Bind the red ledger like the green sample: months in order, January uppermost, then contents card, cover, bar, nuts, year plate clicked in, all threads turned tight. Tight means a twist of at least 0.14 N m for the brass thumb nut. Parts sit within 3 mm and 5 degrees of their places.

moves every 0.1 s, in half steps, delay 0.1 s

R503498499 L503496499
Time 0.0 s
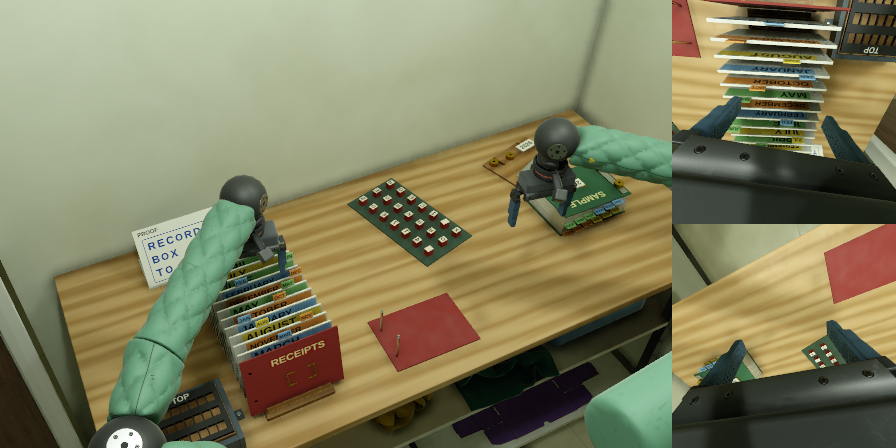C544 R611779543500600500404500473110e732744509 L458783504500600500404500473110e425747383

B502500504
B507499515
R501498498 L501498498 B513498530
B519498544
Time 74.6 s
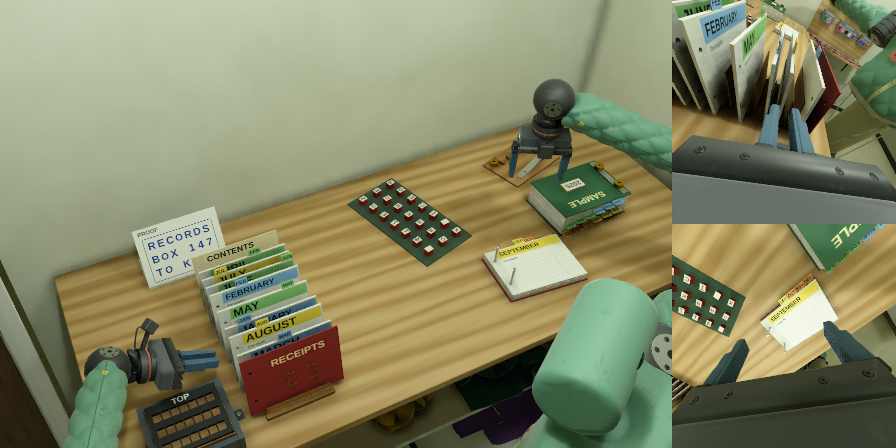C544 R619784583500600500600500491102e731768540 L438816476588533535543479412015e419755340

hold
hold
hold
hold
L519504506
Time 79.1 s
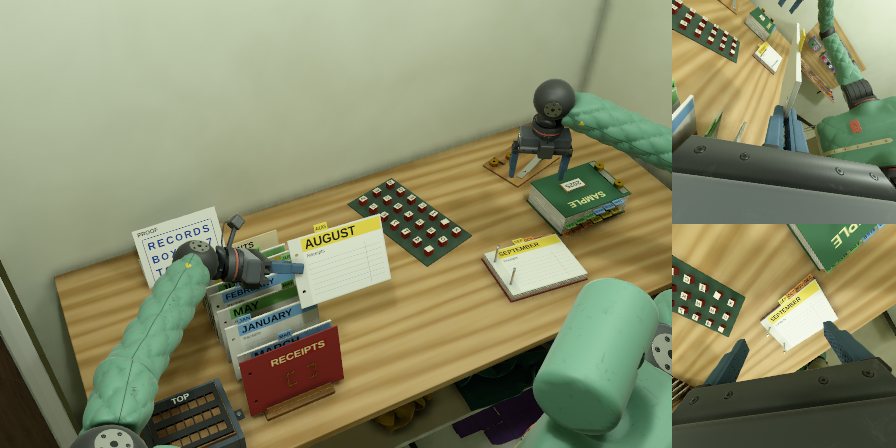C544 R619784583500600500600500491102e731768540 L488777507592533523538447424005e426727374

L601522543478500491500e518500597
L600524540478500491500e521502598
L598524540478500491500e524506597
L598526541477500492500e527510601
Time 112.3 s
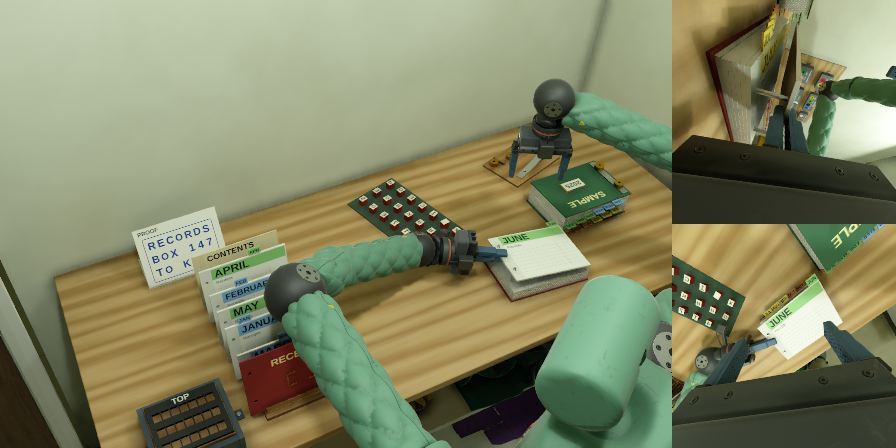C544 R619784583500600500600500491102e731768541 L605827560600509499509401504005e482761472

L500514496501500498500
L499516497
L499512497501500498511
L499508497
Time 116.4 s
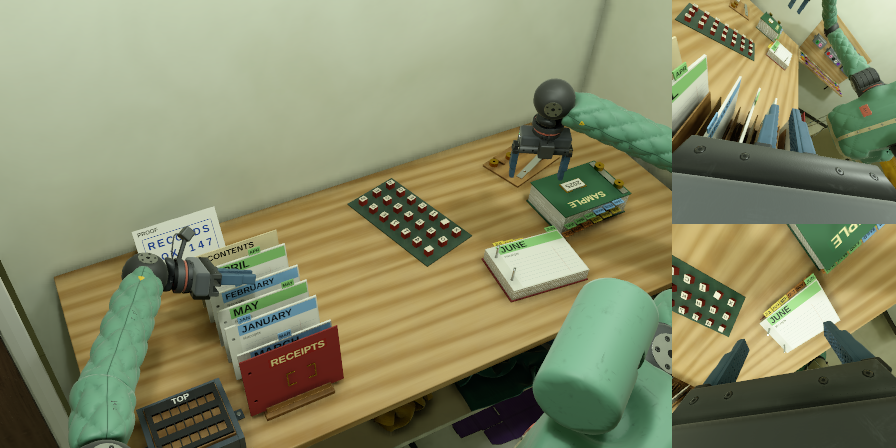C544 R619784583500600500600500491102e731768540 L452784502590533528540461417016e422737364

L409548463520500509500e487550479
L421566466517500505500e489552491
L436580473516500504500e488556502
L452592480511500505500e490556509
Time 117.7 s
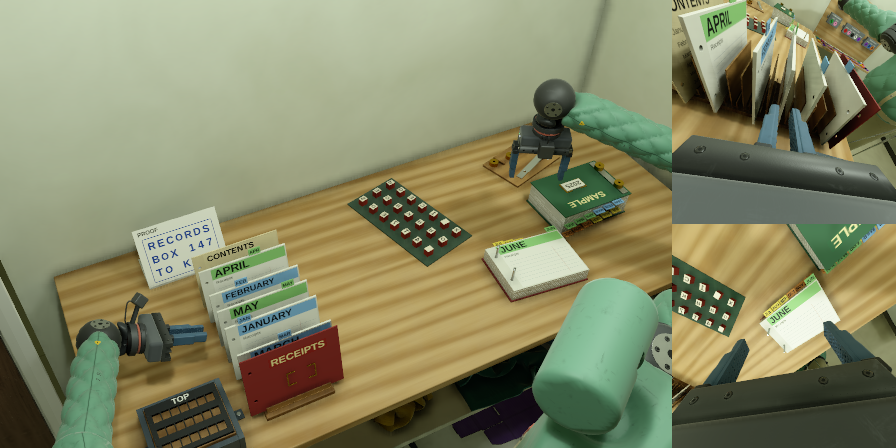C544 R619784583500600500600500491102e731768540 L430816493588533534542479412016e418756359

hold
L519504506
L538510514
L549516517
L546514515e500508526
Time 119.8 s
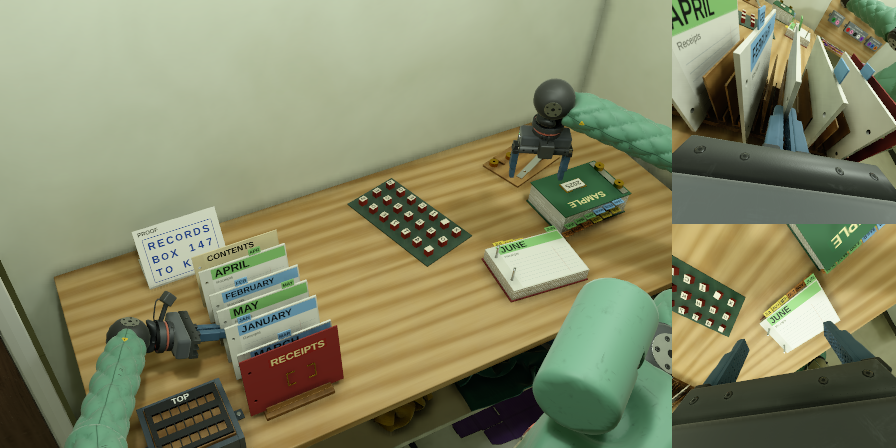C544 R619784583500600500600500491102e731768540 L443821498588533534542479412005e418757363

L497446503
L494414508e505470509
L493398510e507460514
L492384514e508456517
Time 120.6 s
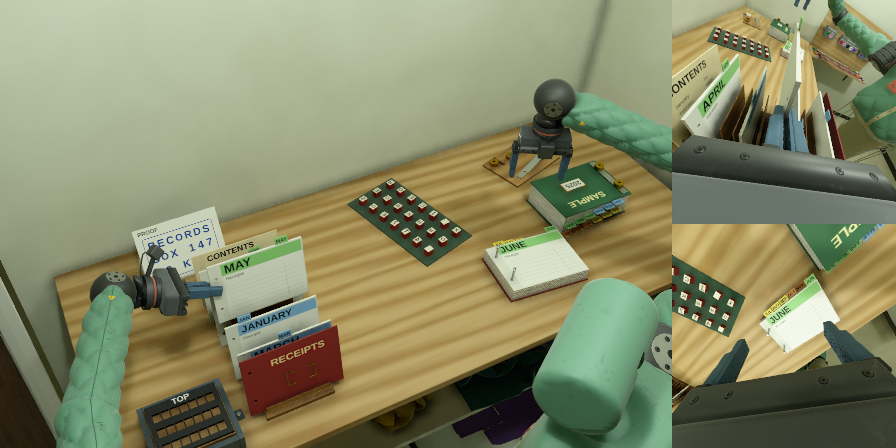C544 R619784583500600500600500491102e731768540 L440785504588534534542479412005e421740364

L530434517493500495500
L560468521487500495500
L586488528482500492500e510480548
L602502530478500491500e511480555
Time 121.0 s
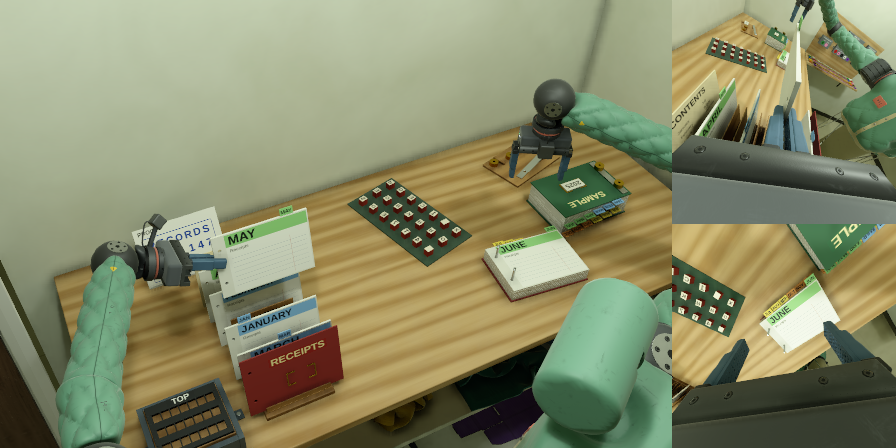C544 R619784583500600500600500491102e731768540 L449774509589534532542472414005e423734369

L607504530478502491500e514480560
L609504531477502492500
L608506533475500492500
L609512531476500490500e516492570
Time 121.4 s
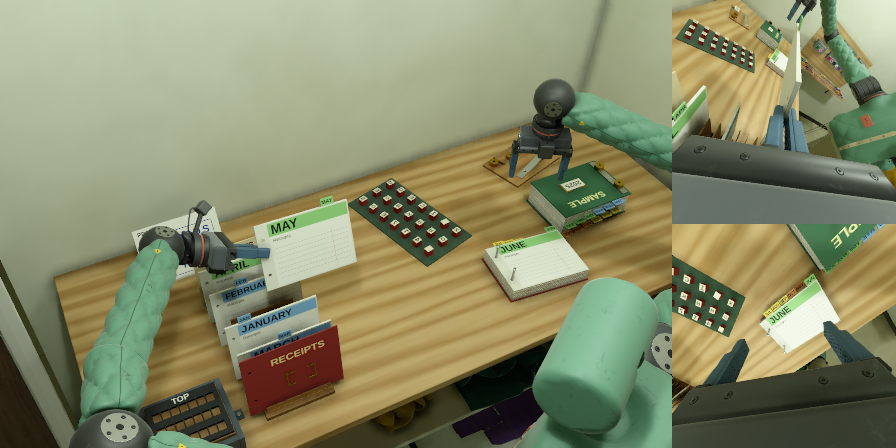C544 R619784583500600500600500491102e731768540 L471775516591534525539455420005e426729379

L605514529478500491500e518494575
L604518531478500491500e521494578
L604522531478500491500
L602526530477500492500
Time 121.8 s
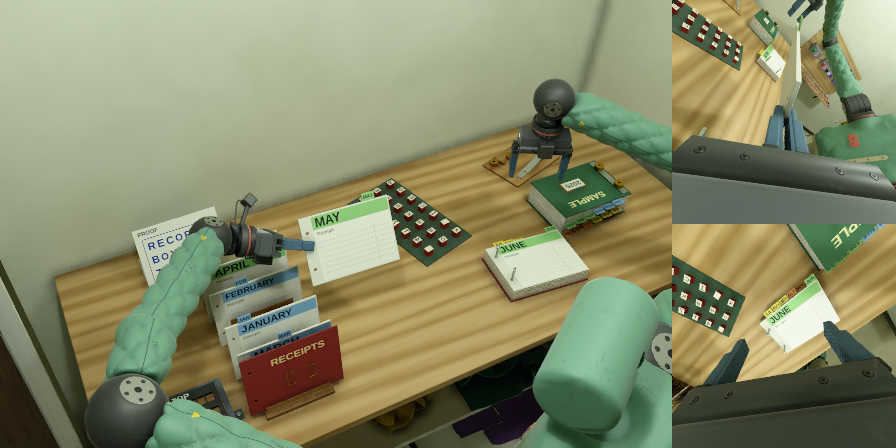C544 R619784583500600500600500491102e731768540 L494779523593532519536439429005e430726393

L605528529477502492500e526510587
L604530531478500491500e531510591
L600532530478500491500e531516589
L600536530478500491500e533522590
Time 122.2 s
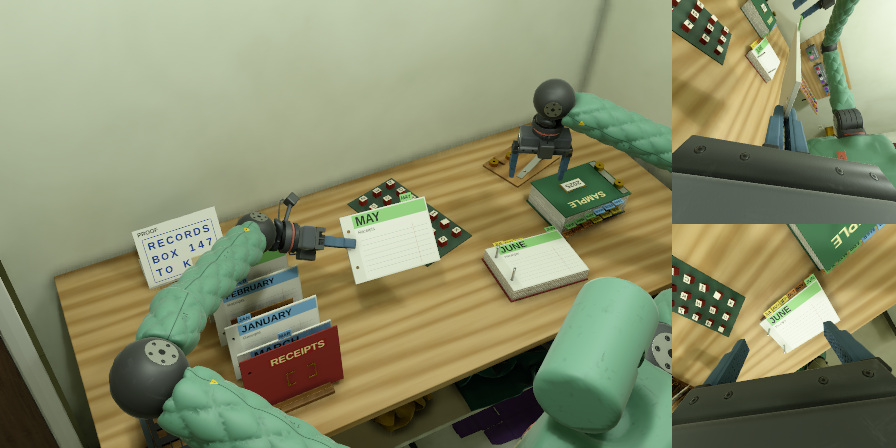C544 R619784583500600500600500491102e731768540 L516786531595529514532426441005e436727409

L600536530478500491500e535526591
L600538530477500492500
L602538530477500492500
L600536530480500491500e544538590
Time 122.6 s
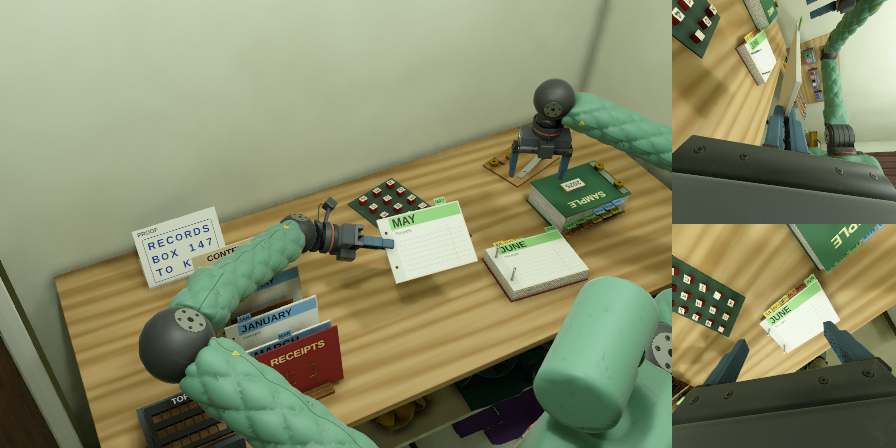C544 R619784583500600500600500491102e731768540 L537795538596526509527415454005e443731425

L602536530480500491500e550536591
L600536530478500491500e553540590
L600536530478500491500
L599536529480500491500
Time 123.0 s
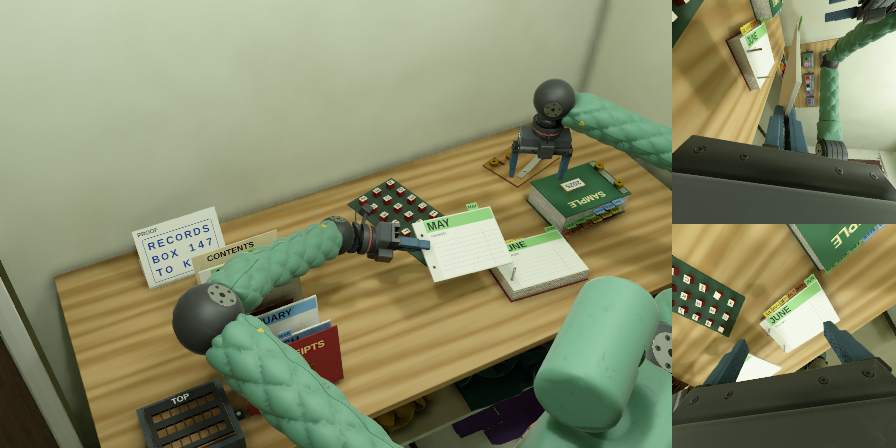C544 R619784583500600500600500491102e731768541 L559804545598521505521407469005e453737442

L598536531478500491500e562550583
L599536529477500492500
L600534532479500493500
L600534530480500491500e571558574
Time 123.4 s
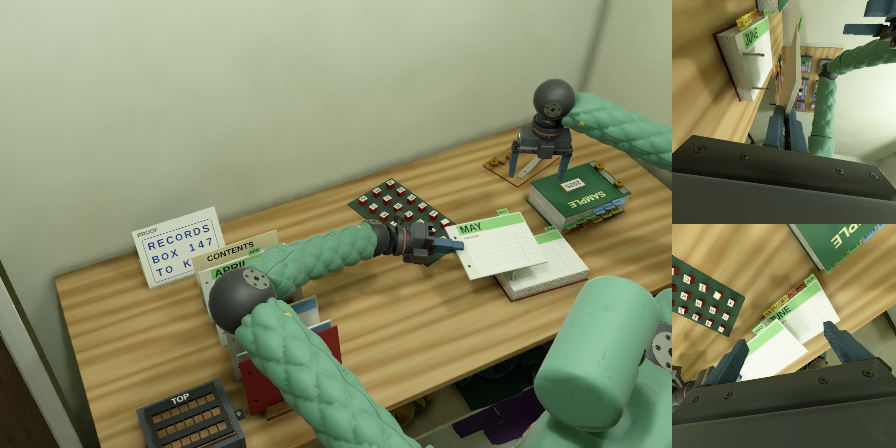C544 R619784583500600500600500491102e731768541 L580812552599516501516402485005e466746458

L597532528480500491500e574558571
L581526524482500492500e565548556
L561520520485500494500
L540510513491500496500
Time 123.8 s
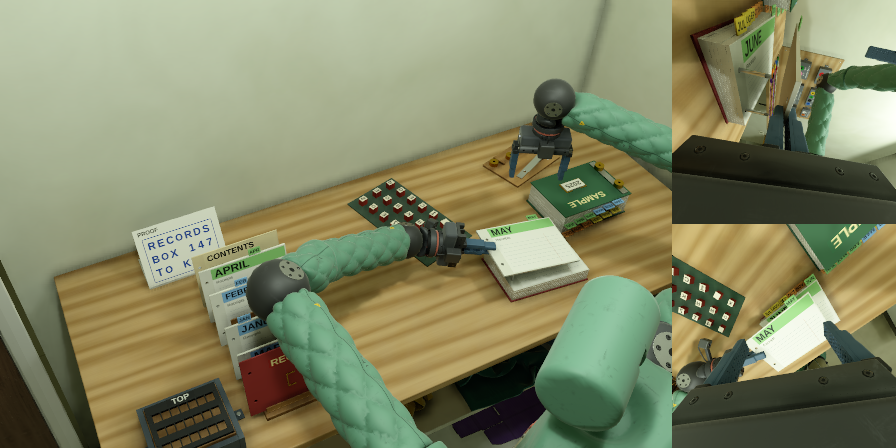C544 R619784583500600500600500491102e731768541 L599819558599511499511401499005e478754469

L528506505494500498500
L514502502
L506500501499498497500
L503496499
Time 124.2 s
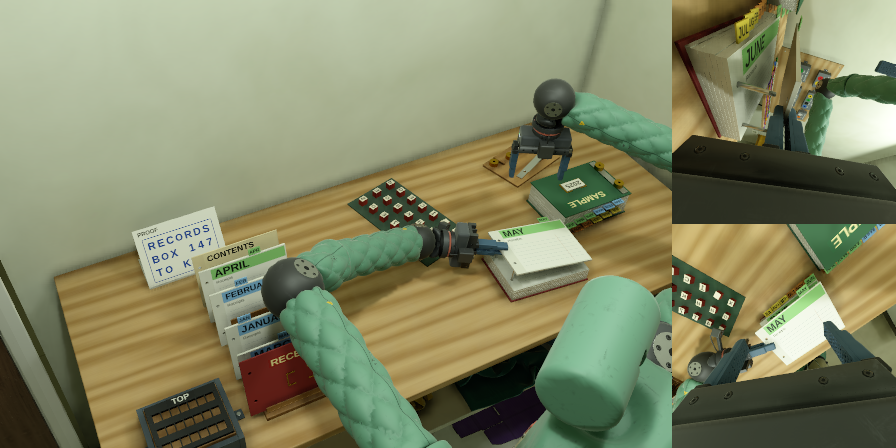C544 R619784583500600500600500491102e731768541 L604821560600510498510401503005e481757471

hold
hold
hold
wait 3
L499508497
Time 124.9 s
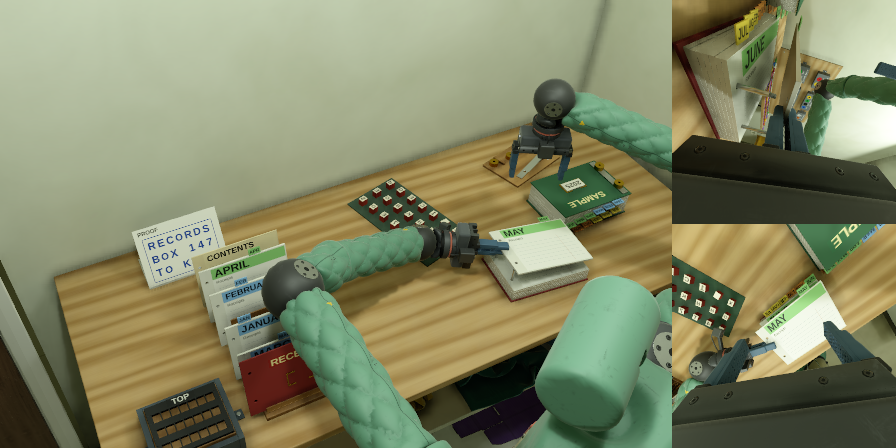C544 R619784583500600500600500491102e731768541 L605821560600509499509400504005e481757471

L501520498
L503522499
L503516497
L502510496
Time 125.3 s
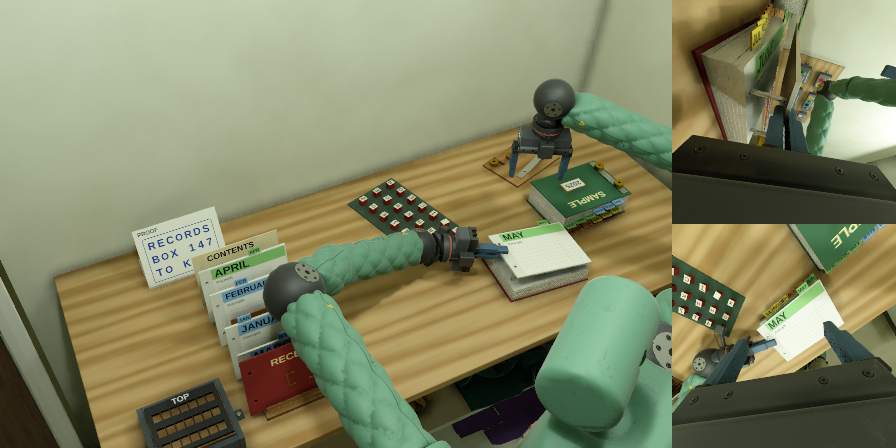C544 R619784583500600500600500491102e731768541 L605825560600509499509400503005e481761472

L502510496
hold
hold
hold
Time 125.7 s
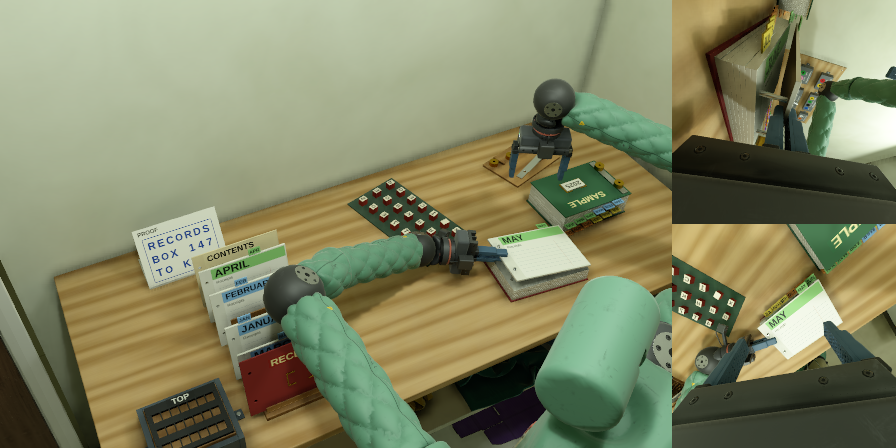C544 R619784583500600500600500491102e731768541 L605827560600509499509400504005e481762472

L499504497501500498500
L499512497502500496500e513524510
L499514497501500494500e513528510
L500512496502500496510e509532508
L500506496501500498505e507524505
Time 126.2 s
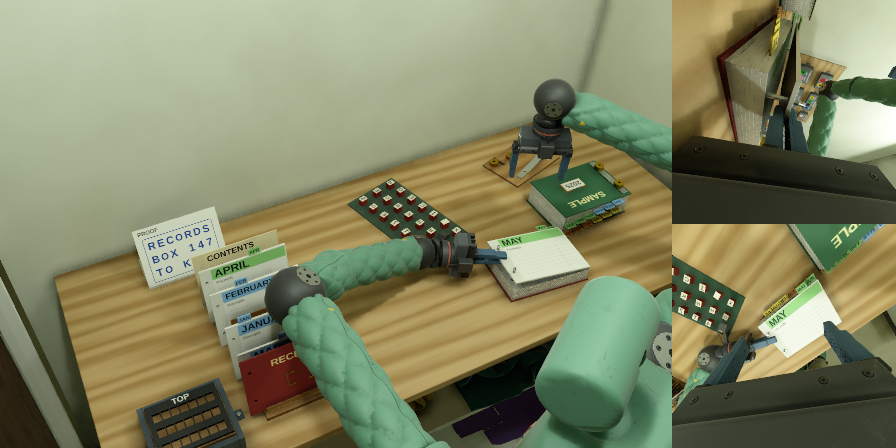C544 R619784583500600500600500491102e731768541 L605830560600507499507400503005e482765472

hold
hold
hold
hold
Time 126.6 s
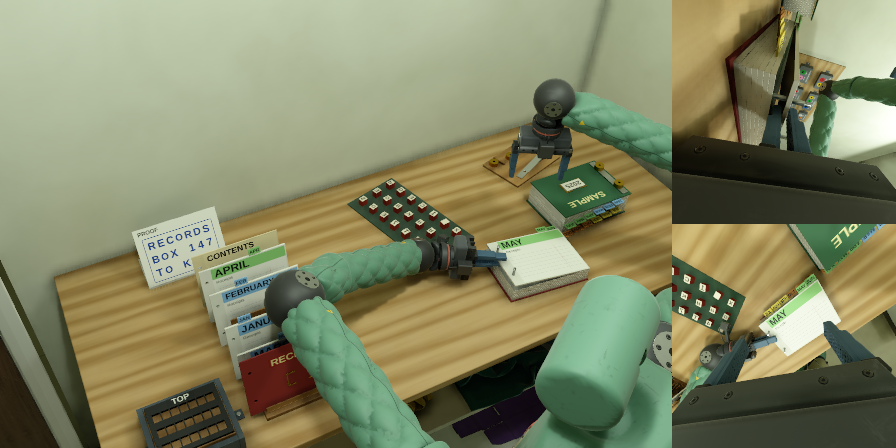C544 R619784583500600500600500491102e731768541 L605831560600507499507400503009e481766472

hold
hold
L478494491
L457492484500500500506
L446488479502500501500
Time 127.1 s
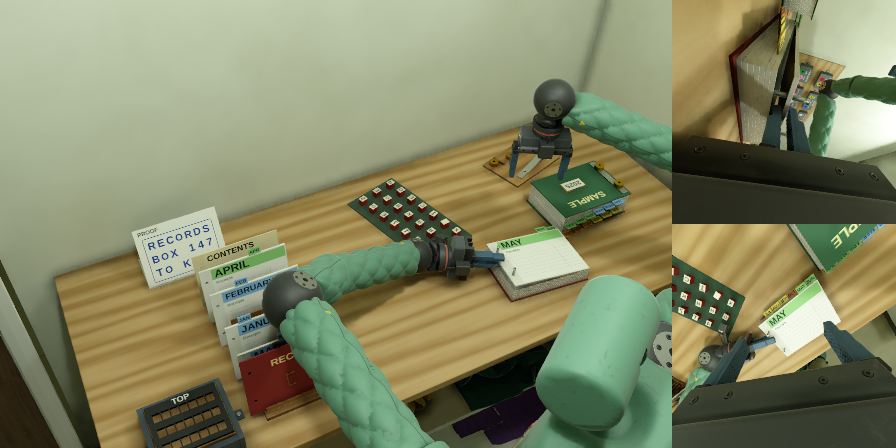C544 R619784583500600500600500491102e731768541 L600831559600507499507400503009e478765470

L448480478e477488484
L451462483506500502500e477472482
L450446485509500504500e476462479
L437436484514500504500e468456469
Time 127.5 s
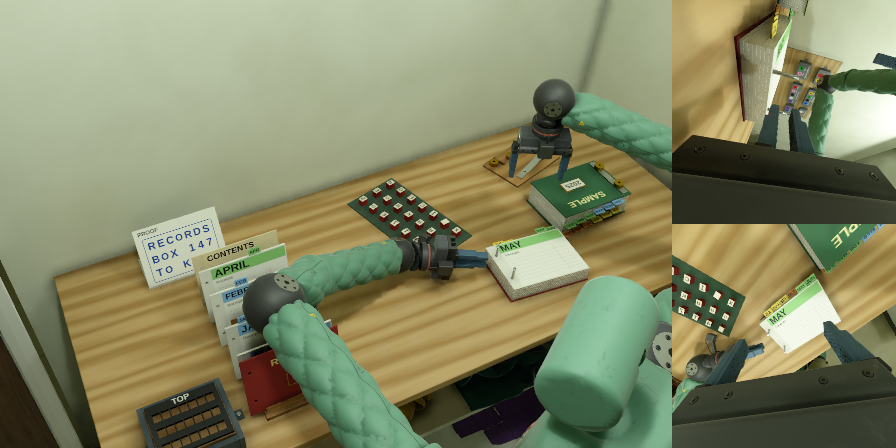C544 R619784583500600500600500491102e731768541 L590824555600508499508400499015e471758464

L419434481516500504500e459454459
L409438479519500506500e460454457
L407442478521500507500
L407446478518500508500
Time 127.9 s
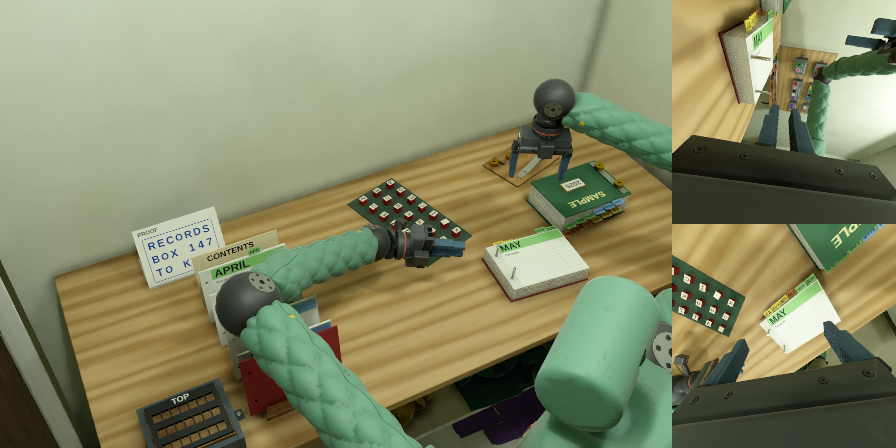C544 R619784583500600500600500491102e731768541 L572812552599512501512402486015e460747453

L403448478520500509500
L404452476521500507500e465468450
L401454477521500507500
L401454477520500509500
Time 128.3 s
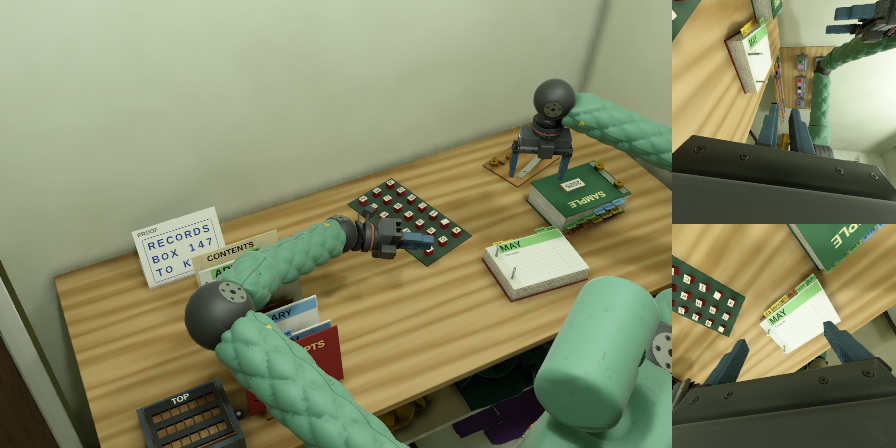C544 R619784583500600500600500491102e731768541 L551801548598518504518406472015e450738439

L401458477520500509500e468484452
L398458478521500507500e472484453
L399462477521500507500e472490453
L397464476521500507500e473492451
